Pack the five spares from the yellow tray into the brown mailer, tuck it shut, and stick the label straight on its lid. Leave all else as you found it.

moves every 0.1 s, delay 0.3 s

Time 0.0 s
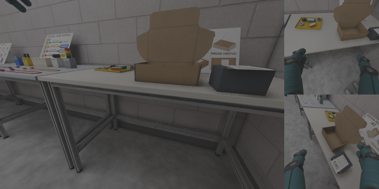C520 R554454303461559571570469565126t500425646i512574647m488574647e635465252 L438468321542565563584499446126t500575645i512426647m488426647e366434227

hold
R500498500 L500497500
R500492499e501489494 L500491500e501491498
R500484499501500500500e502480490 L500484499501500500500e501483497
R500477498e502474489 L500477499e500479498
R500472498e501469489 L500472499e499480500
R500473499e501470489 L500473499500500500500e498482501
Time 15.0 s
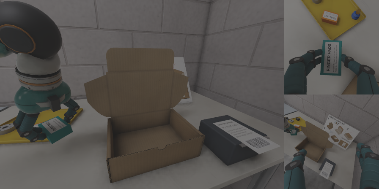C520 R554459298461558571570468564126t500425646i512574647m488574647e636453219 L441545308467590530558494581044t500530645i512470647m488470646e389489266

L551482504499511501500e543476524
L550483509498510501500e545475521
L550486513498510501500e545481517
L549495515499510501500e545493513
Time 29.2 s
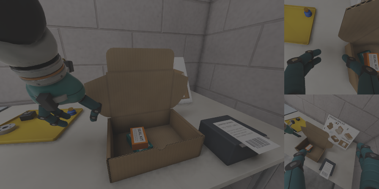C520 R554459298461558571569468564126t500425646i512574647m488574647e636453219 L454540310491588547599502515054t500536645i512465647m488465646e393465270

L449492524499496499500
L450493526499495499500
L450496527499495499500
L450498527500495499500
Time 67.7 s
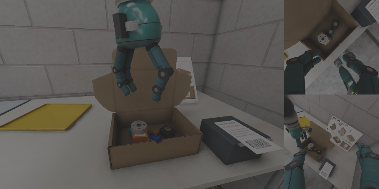C520 R554459298461558571570468564126t500425646i512574647m488574647e636453219 L499518303508599509577500437056t500537645i512464646m488464646e427437278

B488478528
B492484520
B496492511
hold
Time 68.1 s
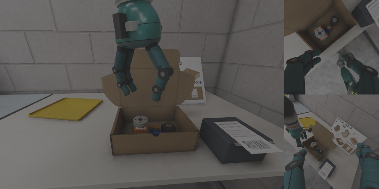C520 R554459298461558571570468564126t500425646i512574647m488574647e636453219 L499518303508599509577500437056t500537645i512464646m488464646e427437278

hold
hold
hold
hold
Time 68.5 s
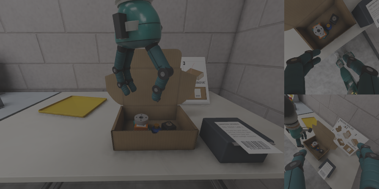C520 R554459298461558571570468564126t500425646i512574647m488574647e636453219 L499518303508599509577500437056t500537645i512464646m488464646e426437278

hold
hold
R499500501t500501500i500499500m500499500 L499500501t500499500i500501500m500501500
R497503505499499498500t500509500i500491500m500491500e498505516 L494498502501502498500t500491500i500509500m500509500
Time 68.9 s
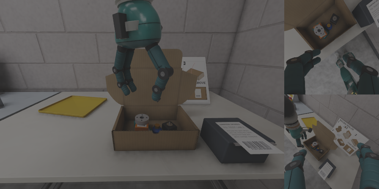C520 R554459298461558571570468564126t500425646i512574647m488574647e636453219 L499518303508599509577500437056t500537645i512464646m488464646e427437278

R493505509498497496500t500512500i500488500m500488500e497510530 L489497505501504497500t500497500i500502500m500502500
R489506513497495495500t500511500i500489500m500489500e492511537 L484497507501505496500i500502500m500502500
R484511520495494492500t500508499i500490499m500490499 L476496511502508494500t500496500i500505500m500505500
R478512527494491489500t500507500i500489500m500489500 L468490516504512490500i500505500m500505500
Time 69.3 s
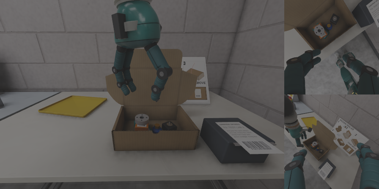C520 R554459299461559571569467565126t500427646i512571647m488571647e636454222 L498518303509599510577499436053t500536645i512465647m488465646e425437277

R472517531493489487500t500506500i500489500m500489500 L462491520504513489500i500505500
R471518533493489486500t500506500i500488500m500488500 L461490522505514489500t500499500i500501500m500501500
R472518533493490486500t500507500i500489500m500489500 L462488525506514489500t500491498i500508499m500507499
R473518533492490486500t500507500i500489500m500489500e460496542 L464488527506514489500t500498500i500502500m500502500
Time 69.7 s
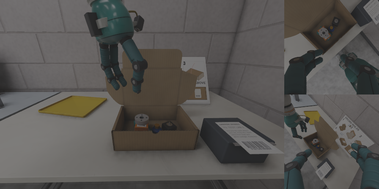C520 R547464307462568563558465573099t500440646i512557647m488557647e629460243 L489515308520597512568495427043t500530645i512471647m488471646e411439274

R473518533492489486500t500508500i500488500m500488500e458492536 L467489531506514489500t500494499i500505499m500505499
R473517533493489486500t500509500i500488500m500488500 L470489535507515489500t500502501i500499500m500499500
R472517533493489486500t500509500i500488500m500488500 L474494539507515489500
R472518533493490487500t500509500i500489500m500489500 L478501540506514490500m500498501
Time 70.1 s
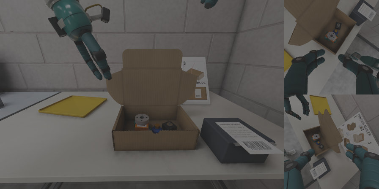C520 R536472321468582548538465586078t500448646i512543647m488543647e613461265 L473510319538592513550492414032t500524644i512476646m488476646e393447266

R475517531494491488500t500509500i500495500m500495500 L483507538506514491500
R478514527495492489500t500512500i500495500m500495500 L486511534506513492500
R483511521496493491500t500512500 L490512526505510494500
R488507514497495494500t500503499i500495499m500495499 L494510518503507495500
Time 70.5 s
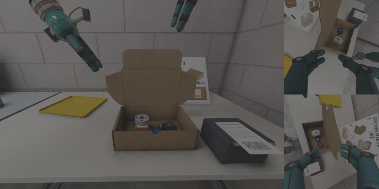C520 R524480335479592533516470594055t500458646i512530647m488530647e592459279 L462507335555583511530493405033t500526645i512476646m488475646e389457266

R495503507499498497500t500512497i500489497m500489497 L498506509
R499501503t500503499i500499499m500499499 L500503503
Rt500511498i500495499m500495499
Rt500499501i500506501m500506501
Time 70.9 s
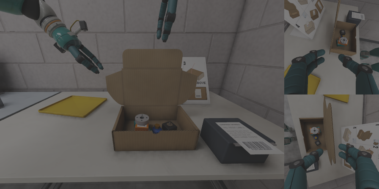C520 R516485344489597524502476597038t500470646i512525647m488525647e575457284 L458511346565576507514497401034t500526645i512475646m488474647e395467272

R500502500
R498508503i500505501m500505501
R496517506500499500500
R495524508
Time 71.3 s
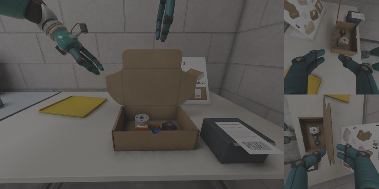C520 R516485345490597524502476597026t500477644i512520645m488520645e574457285 L458512347565576506513497401034t500526645i512475646m488474647e396467273

R495526508
R497521506
R499516504
R499508502
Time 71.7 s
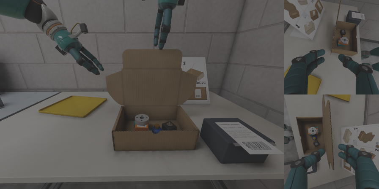C520 R515491347490597524501476597034t500474645i512525646m488525646e573460285 L458512347565576507513497401034t500526645i512475646m488474647e396467273

hold
hold
hold
R500501500t500504500i500496500m500496500
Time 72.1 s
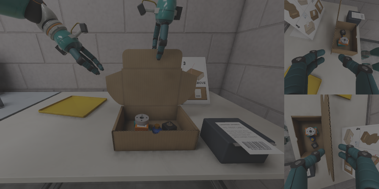C520 R514498349490597524501476597034t500474645i512525646m488525646e572464286 L458512347565576507513497401034t500526645i512475646m488474647e396467273

hold
Ri500496500m500496500
Rt500504500i500496500m500496500
Rt500504500i500496500m500496500
Ri500496500m500496500
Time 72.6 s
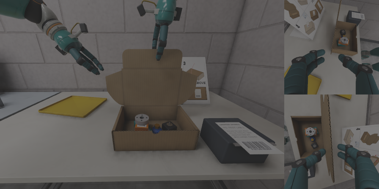C520 R514499349490597524501476597028t500477645i512522646m488522646e572464286 L458512347565576507513497401034t500526645i512475646m488474647e396467273

Rt500504500i500496500m500496500
Rt500504500i500496500m500496500
Rt500504500i500496500m500496500
Rt500504500i500496500m500496500
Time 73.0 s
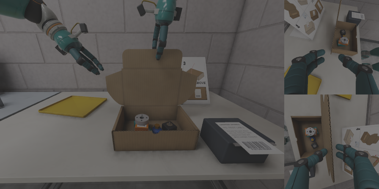C520 R514499349490597524501476597020t500481645i512518646m488518646e572464286 L458512347565576507513497401034t500526645i512475646m488474647e396467273

Rt500504500i500496500m500496500
Rt500504500i500496500m500496500
Rt500504500i500496500m500496500
Rt500504500i500496500m500496500
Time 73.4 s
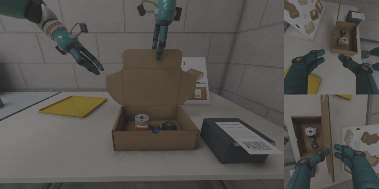C520 R514499349490597524501476597011t500486645i512514646m488514646e572464286 L458512347565576507513497401034t500526645i512475646m488474647e396467273

Rt500504500i500496500m500496500
Rt500504500i500496500m500496500
Rt500499500i500498500m500495500
Rt500510495i500492496m500492496
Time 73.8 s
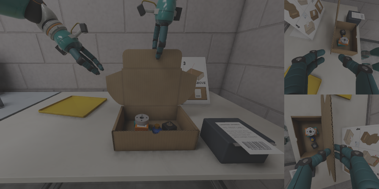C520 R514499349490597524501476597002t500490645i512509646m488509646e572464286 L458512347565576507513497401034t500526645i512475646m488474647e396467273

R500500500t500522487i500483491m500484491
Rt500533478i500476486m500477486
Rt500531479
Rt500530480m500477487
hold
Rt500529481
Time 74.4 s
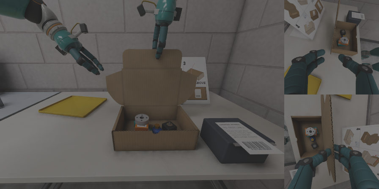C520 R514499349490597524501476597000t500493644i512507646m488506646e572464286 L458512347565576507513497401034t500526645i512475646m488474647e396467273

R500499499502500500500
R500499498505500500500
R500500496509500500500
R501500494513501501500e523502495
R500501492516501501500 L500500500
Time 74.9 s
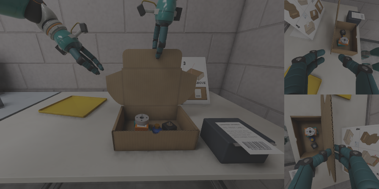C520 R514499349490596526501474597000t500493644i512507646m488506646e573464286 L458512347565576507513497401034t500526645i512475646m488474647e396467273

R500501491518500501500
R500502491519500501500
R500503491519500500500
R500504490519500500500i500475486m500476486
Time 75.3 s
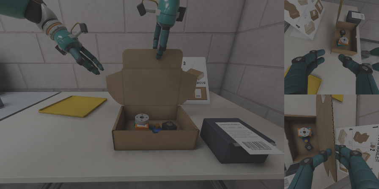C520 R514499346490589545502455589000t500493644i512507646m488507646e581465284 L458512347565576507513497401034t500526645i512475646m488474647e396467273

R500505489519499501500
R500507489519499501500
R500509489519499500500t500527483i500473484m500474485
R500513491518499499500e507515497
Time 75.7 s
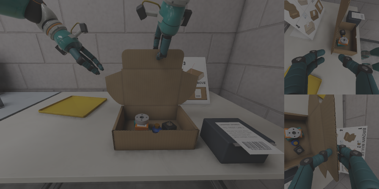C520 R514500343489573568502432573000t500494643i512508647m488507646e589469281 L458512347565576507513497401034t500526645i512475646m488474647e396467273

R500519494517498498500 Le499496500
R500524498515498497500t500525484i500471483m500473484
R499526503511498496500t500522486i500469482m500471483
R499527509506499496500t500522485i500471484m500473485
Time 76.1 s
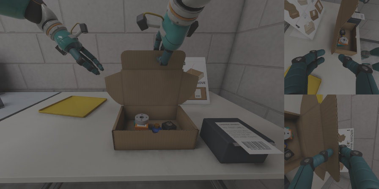C520 R514501339488551585502414551000t500496643i512510647m488509647e594475279 L458512347565576507513497401034t500526645i512475646m488474647e396467273

R499528514503500496500
R499525516501500497500
R499521515501500497500t500524483i500471485
R499517511500500497500
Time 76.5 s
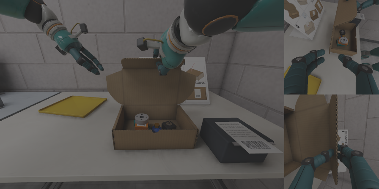C520 R514507341488536593497407536000t500499642i512512647m488511647e595482278 L458512347565576506513497401034t500526645i512475646m488474647e396466273

R499513506
Rt500526481i500473486
R499509501
hold
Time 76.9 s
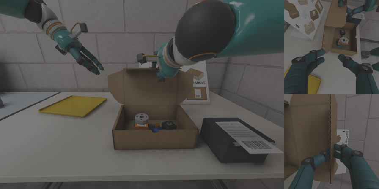C520 R514512346489532594495405531000t500496643i512511647m488511647e594486278 L458512347565576507513497401034t500526645i512475646m488474647e396466273

Rt500516490i500484493m500484493
Rt500502500i500498500m500498500
Rt500499500i500501500m500501500
Rt500498500i500502500m500502500
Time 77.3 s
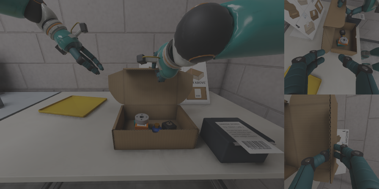C520 R514512346489532594495405531000t500496643i512511647m488511647e593486278 L458512347565576507513497401034t500526645i512475646m488474647e396466273

Rt500497499i500502499m500502499
Rt500491500i500505499m500505499
Rt500482501i500513498m500513498
Rt500483501i500513498m500513498
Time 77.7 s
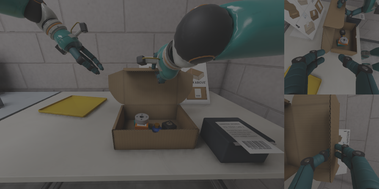C520 R514513346489533594495406533004t500494644i512515648m488515648e593486278 L458512347565576507513497401034t500526645i512475646m488474647e396466273

Rt500488501i500511498m500511498
Rt500494501i500506499m500506499
R501497498i500501500m500501500e500494500
R501487492i500496501m500496501e502488500
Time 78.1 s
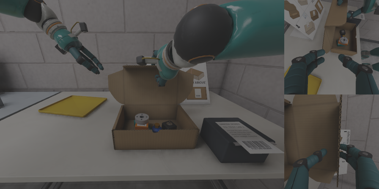C520 R514513346489533594494406533033t500478645i512529646m488528646e593486278 L458511347565576507513497401034t500526645i512475646m488474647e396466273

R502478482i500494501m500495501e505486499
R504474471e507486499 L500502500500500500500
R511474469498500501500e514484495 L500501500
R523481476493500503500
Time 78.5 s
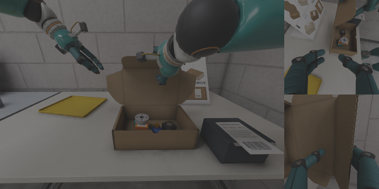C520 R514510344489534593494406534038t500474646i512530646m488529646e594484278 L458511347565576507513497401034t500526645i512475646m488474647e396466273

R530486487488499505500
R529491497484498506500
R524494504483498507500
R520495509483498507500
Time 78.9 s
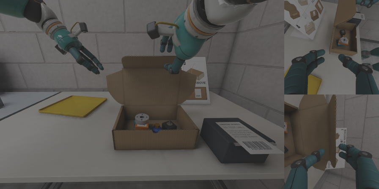C520 R521501332488540591497408540035t500474646i512526646m488526646e601477276 L458512347565576507513498401034t500526645i512475646m488474647e396466273

R519496510483498507500
R519496510483498508500
R519498509483498508500
R520500509483498508500
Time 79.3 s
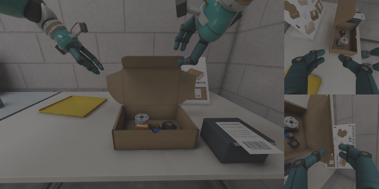C520 R530498333480559578504421561035t500474646i512526646m488526646e613470267 L458512347565576507513497401034t500526645i512475646m488474647e396466273

R520502508483498508500e507492491
R522505508483497507500
R522507509483497507500
R521511510483498508500
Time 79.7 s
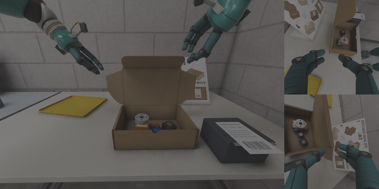C520 R538498337470573561510439579035t500474646i512526646m488526646e618465261 L458512347565576507513497401034t500526645i512475646m488474647e396466273

R519512511483498508500
R519513513483498508500
R518514514483498508500
R517514515484498507500
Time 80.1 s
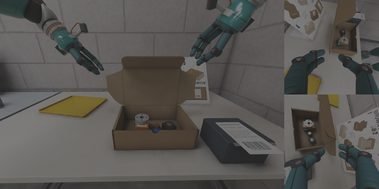C520 R547501340458582540513462591035t500474646i512526646m488526646e619466260 L458512347565576507513497401034t500526645i512475646m488474647e396466273

R516514514485498506500
R514512513487498506500
R511509511489499505500
R507506508492500503500
